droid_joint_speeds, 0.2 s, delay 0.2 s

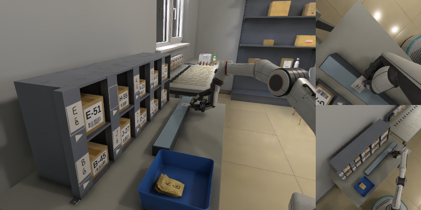R joints 47 55 44 -2 86 83, 714 -500 58, 83 29 -48, -45 -17 -88, 0, tips 21 55 176, 33 75 178, 9 74 177, -14 57 93, -30 55 84. Torso joints 328. Base. Camera 326 580 485, 48 -80 -36, -85 -52 1

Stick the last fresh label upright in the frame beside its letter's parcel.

[-0.01, 0.04, -0.20, -0.09, 0.19, 0.00, 1.00, 0.000, 0.000, 0.000, 0.000, 0.000, 0.000, 0.000, 0.000, 0.000, 0.000, 0.000, 0.000, 0.000, 0.000, 0.000, 0.000, 0.000, 0.000, 0.00]
